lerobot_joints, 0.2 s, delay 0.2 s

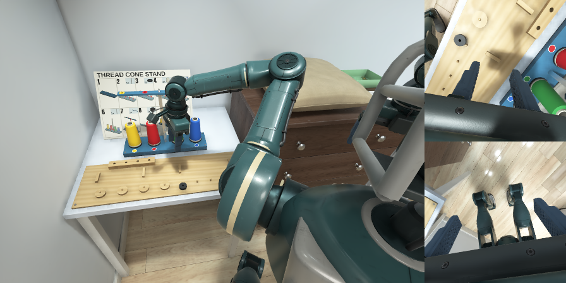R joints 123 19 -87 100 -57 98 -97, 352 -21 1063, 0 0 -100, 0 -100 0, 110. L joints 119 0 94 118 63 67 37, 204 538 921, -9 8 -99, 51 86 2, 46. Torso joints 283. Base. Camera -216 168 1417, 66 35 -66, 50 -87 4
{"right_j1.pos": 123.0, "right_j2.pos": 19.4, "right_j3.pos": -87.3, "right_j4.pos": 99.6, "right_j5.pos": -56.8, "right_j6.pos": 97.5, "right_j7.pos": -96.7, "right_grip.pos": 100, "left_j1.pos": 118.5, "left_j2.pos": 0.0, "left_j3.pos": 94.1, "left_j4.pos": 118.4, "left_j5.pos": 63.0, "left_j6.pos": 67.3, "left_j7.pos": 36.8, "left_grip.pos": 42, "t1.pos": 282.6, "forward.pos": 0.0, "left.pos": 0.0, "turn_left.pos": 0.0}

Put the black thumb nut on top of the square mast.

{"right_j1.pos": 123.0, "right_j2.pos": 19.4, "right_j3.pos": -87.3, "right_j4.pos": 99.6, "right_j5.pos": -56.7, "right_j6.pos": 97.5, "right_j7.pos": -96.7, "right_grip.pos": 100, "left_j1.pos": 118.7, "left_j2.pos": 4.1, "left_j3.pos": 103.4, "left_j4.pos": 132.8, "left_j5.pos": 76.9, "left_j6.pos": 58.6, "left_j7.pos": 27.6, "left_grip.pos": 42, "t1.pos": 282.2, "forward.pos": -0.1, "left.pos": 0.0, "turn_left.pos": 0.0}
